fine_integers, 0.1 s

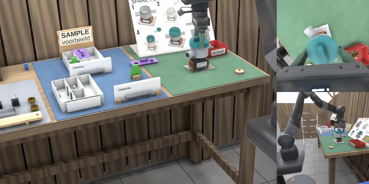R 591 115 129, 0 0 -100, 97 -25 0, 90. Base. Camera -1159 1039 850, 85 -30 -44, -35 -93 -5
59123,11454,12898,-24826,-19248,-43,9021,0,0,0

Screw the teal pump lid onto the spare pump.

59128,11497,12920,-24840,-19205,-25,10221,17,-14,0
